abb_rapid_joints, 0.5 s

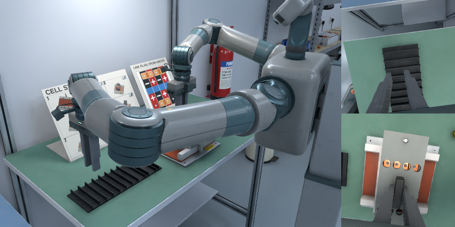R joints 105 10 -96 114 -78 81 -68, 448 54 984, 0 0 -100, -16 -99 0, 18. L joints 117 76 -114 109 -83 90 -66, 504 499 978, 0 0 -100, 99 -14 0, 28. Torso joints 667. Base. Camera -142 1063 1510, 49 -77 -40, -84 -54 1
T_ROB_R: MoveAbsJ [105.2,9.9,-96.1,114.0,-77.7,80.7,-68.5], vmax, fine, tool0;
T_ROB_R: g_MoveTo 17.7;
T_ROB_L: MoveAbsJ [117.1,75.5,-113.6,108.7,-82.9,90.5,-66.2], vmax, fine, tool0;
T_ROB_L: g_MoveTo 27.6;
Set_torso [666.8];
Set_base [0.0,0.0,0.0];

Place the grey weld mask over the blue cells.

T_ROB_R: MoveAbsJ [104.9,9.8,-96.4,114.1,-78.2,80.5,-68.3], vmax, fine, tool0;
T_ROB_R: g_MoveTo 0.0;
Set_base [-0.1,0.1,0.0];
